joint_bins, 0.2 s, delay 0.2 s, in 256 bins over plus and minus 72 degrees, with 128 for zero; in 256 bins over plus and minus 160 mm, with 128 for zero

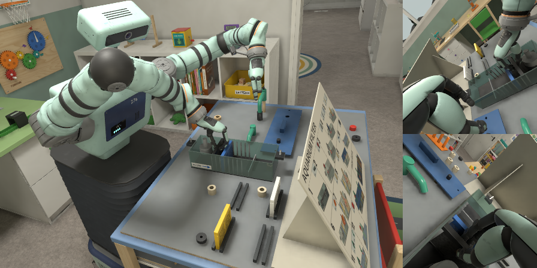R joints 146 26 -108 115 92 -71 135, 460 88 837, 2 -1 -100, 98 21 2, 6, tips 13 29 104, 20 48 105, 6 46 105. L joints 83 91 -39 109 140 -84 8, 520 247 961, 0 0 -100, -50 86 0, 16, tips 13 -19 104, 13 -60 105, 6 -37 62. Torso joints 97. Base. Camera 886 -554 1364, -52 68 -52, 83 55 -11

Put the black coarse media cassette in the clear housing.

129 129 128 128 129 128 127 36 128 126 128 128 129 128 128 129 128 128 128 128 128 128 128 128 53 128 128 128 128 128 128 128 128 128 128 128 128 128
